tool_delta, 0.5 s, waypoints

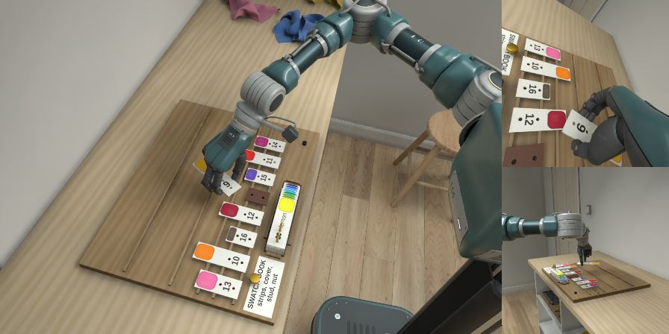R -3 726 579, -1 100 2, -72 1 -69, 35, tips 15 22 124, 23 71 125, 6 72 125, -9 41 57, -21 41 51. Base. Camera 815, 6 75 65, 100 -7 0

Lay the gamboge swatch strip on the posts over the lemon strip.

R590493477501501565485t501517496i499491498m501492497r499502499l500500500 B500500500
